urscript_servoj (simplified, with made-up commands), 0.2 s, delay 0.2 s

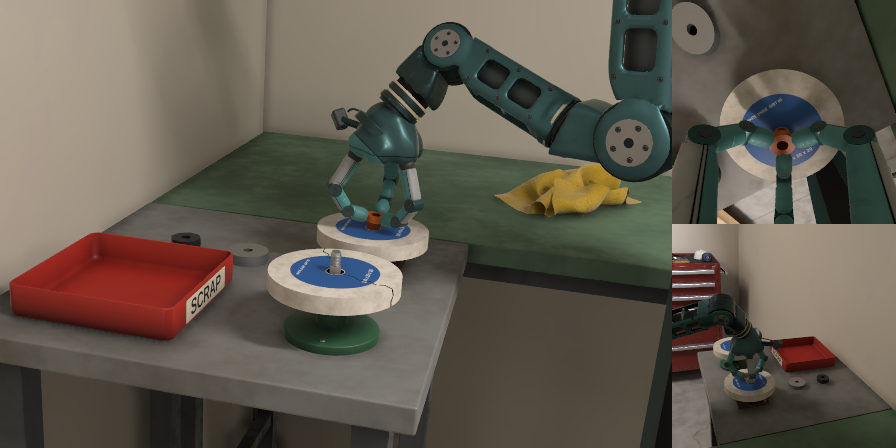R joints 35 -13 124 30 -81 131, 335 -117 68, 5 -5 -100, -96 -27 -4, 22, tips 0 -21 135, 16 9 135, -16 9 136. Torso joints 791. Base. Camera 365 1029 434, 2 -95 -31, -100 -4 6
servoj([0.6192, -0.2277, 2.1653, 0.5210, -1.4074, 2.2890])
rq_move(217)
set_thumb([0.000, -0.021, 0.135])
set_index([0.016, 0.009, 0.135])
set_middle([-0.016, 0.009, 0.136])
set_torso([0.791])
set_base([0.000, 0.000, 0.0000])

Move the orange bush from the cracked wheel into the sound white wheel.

servoj([0.6301, -0.1788, 2.1206, 0.5299, -1.4715, 2.3186])
rq_move(243)
set_thumb([0.000, -0.013, 0.131])
set_index([0.005, 0.000, 0.126])
set_middle([-0.005, 0.000, 0.126])
set_base([0.000, 0.000, 0.0002])
